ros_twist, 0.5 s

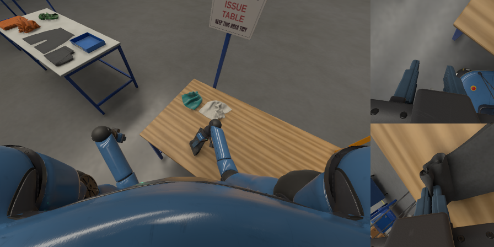R 400 -67 64, -28 50 -82, 39 -72 -57, 7. L 400 403 192, 32 15 -93, -15 -97 -21, 42. Base. Head 0 60. Camera 97 0 898, 50 0 -87, 0 -100 0

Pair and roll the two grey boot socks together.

right_twist: {linear: {x: 0.021, y: -0.036, z: -0.014}, angular: {x: 0.30, y: 0.19, z: 0.23}}
right_gripper: {position: 0.004}
left_twist: {linear: {x: 0.000, y: 0.000, z: 0.000}, angular: {x: 0.00, y: 0.00, z: 0.00}}
left_gripper: {position: 0.042}
cmd_vel: {linear: {x: 0.000, y: 0.000}, angular: {z: 0.000}}
head: {pan: 0.00, tilt: 0.00}
